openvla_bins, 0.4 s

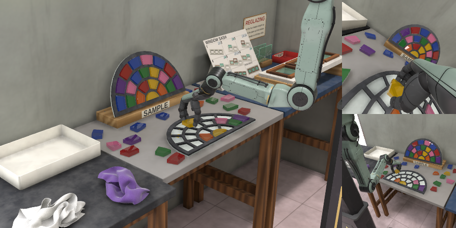R 84 28 2094, -3 91 41, -61 -33 72, 43, tips 20 24 149, 30 87 150, 8 85 150, -13 51 67. Base. Camera 927, 1 -92 -39

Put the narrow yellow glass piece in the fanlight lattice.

174 105 208 130 143 136 62 128 128 128 128 128 128 128 128 128 128 128 128 128 128 128
